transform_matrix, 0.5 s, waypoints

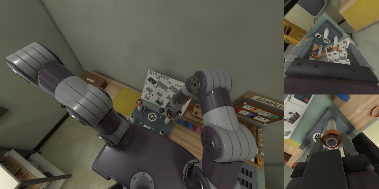R 363 -11 227, 0 0 -100, -59 -81 0, 55. L 145 436 353, 25 -37 -90, 82 57 -1, 94. Base. Camera 3 34 987, 47 24 -85, 45 -89 0
right matrix: 0.806 -0.592 0.005 0.363 -0.592 -0.806 0.000 -0.011 0.004 -0.003 -1.000 0.227; gripper: 0.055
left matrix: -0.515 0.820 0.250 0.145 0.732 0.572 -0.369 0.436 -0.445 -0.007 -0.895 0.353; gripper: 0.094
base: 0.000 0.000 0.000

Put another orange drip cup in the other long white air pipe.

right matrix: 0.806 -0.592 0.006 0.363 -0.592 -0.806 0.001 -0.011 0.004 -0.004 -1.000 0.214; gripper: 0.045
left matrix: -0.515 0.820 0.250 0.144 0.732 0.572 -0.369 0.436 -0.445 -0.007 -0.895 0.353
